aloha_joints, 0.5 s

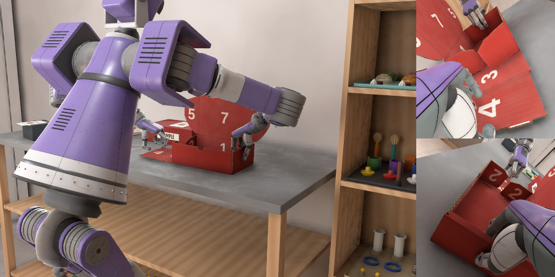R joints 89 38 -75 78 104 -63 -65, 526 -100 47, 2 3 -100, -5 100 3, 4, tips 15 35 124, 22 53 123, 5 54 122, -11 43 54. L joints 69 59 -56 74 119 -61 -80, 506 285 18, 6 -18 -98, -29 94 -18, 29, tips 16 -17 107, 16 -78 107, 6 -44 74, -10 -40 66. Torso joints 439. Base. Camera -741 -844 433, 80 56 -21, 58 -82 1
[1.207, 1.023, -0.982, 1.292, 2.074, -1.059, -1.404, 0.30, 0.016, -0.017, 0.107, 0.016, -0.078, 0.107, 0.006, -0.044, 0.074, -0.010, -0.040, 0.066, 1.555, 0.669, -1.305, 1.365, 1.824, -1.105, -1.130, 0.04, 0.015, 0.035, 0.124, 0.022, 0.053, 0.123, 0.005, 0.054, 0.122, -0.011, 0.043, 0.054, 0.439, 0.000, 0.000, 0.000]

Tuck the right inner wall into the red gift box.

[1.074, 1.072, -0.923, 1.611, 2.196, -0.736, -1.284, 0.30, 0.016, -0.017, 0.107, 0.016, -0.078, 0.107, 0.007, -0.043, 0.074, -0.010, -0.040, 0.066, 1.551, 0.635, -1.326, 1.322, 1.805, -1.111, -1.120, 0.00, 0.019, 0.070, 0.107, 0.021, 0.044, 0.119, 0.005, 0.047, 0.119, -0.010, 0.043, 0.057, 0.438, 0.000, 0.000, 0.000]
